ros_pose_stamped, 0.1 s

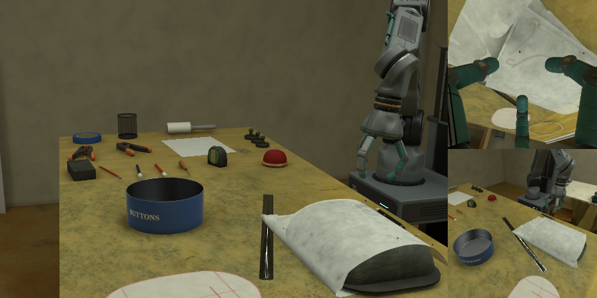R 398 377 160, 16 1 -99, 0 100 1, 66, tips 0 -41 144, 35 20 143, -35 20 143. Camera 1079 1446 524, -28 -93 -25, -96 28 1
pose: {position: {x: 0.3981, y: 0.3771, z: 0.1604}, orientation: {x: 0.000, y: 0.997, z: 0.003, w: 0.081}}
gripper: {position: 0.0658}
thumb: {thumb_x: 0.0000, thumb_y: -0.0413, thumb_z: 0.1435}
index: {index_x: 0.0353, index_y: 0.0202, index_z: 0.1431}
middle: {middle_x: -0.0353, middle_y: 0.0202, middle_z: 0.1431}

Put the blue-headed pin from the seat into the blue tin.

pose: {position: {x: 0.3959, y: 0.3747, z: 0.1470}, orientation: {x: 0.000, y: 0.994, z: -0.001, w: 0.110}}
gripper: {position: 0.0468}
thumb: {thumb_x: 0.0000, thumb_y: -0.0329, thumb_z: 0.1365}
index: {index_x: 0.0253, index_y: 0.0142, index_z: 0.1331}
middle: {middle_x: -0.0253, middle_y: 0.0142, middle_z: 0.1331}
